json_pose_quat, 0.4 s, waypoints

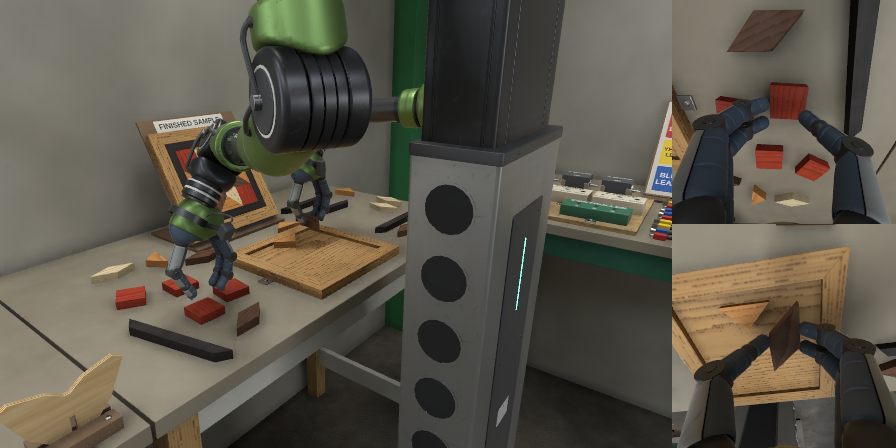R 336 -140 75, 0 -1 -100, -5 -100 1, 31, tips 0 -24 145, 12 24 146, -12 24 147. L 278 202 56, 0 -1 -100, 8 100 -1, 32, tips 0 25 146, 12 -24 147, -12 -24 147. Base. Camera -352 642 426, 58 -74 -34, -79 -61 -1
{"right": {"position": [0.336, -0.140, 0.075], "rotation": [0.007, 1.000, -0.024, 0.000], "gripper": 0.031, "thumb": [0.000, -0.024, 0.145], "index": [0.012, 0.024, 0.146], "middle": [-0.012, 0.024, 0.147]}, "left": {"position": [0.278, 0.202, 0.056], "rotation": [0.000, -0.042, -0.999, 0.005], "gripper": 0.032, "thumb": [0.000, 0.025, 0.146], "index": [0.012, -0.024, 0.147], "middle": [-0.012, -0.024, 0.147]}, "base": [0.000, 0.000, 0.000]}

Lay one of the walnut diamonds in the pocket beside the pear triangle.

{"right": {"position": [0.331, -0.109, 0.056], "rotation": [0.002, 1.000, -0.006, -0.001], "gripper": 0.016, "thumb": [0.000, -0.019, 0.144], "index": [0.012, 0.019, 0.146], "middle": [-0.012, 0.020, 0.146]}, "left": {"position": [0.277, 0.208, 0.043], "rotation": [0.003, -0.026, -1.000, 0.001]}}
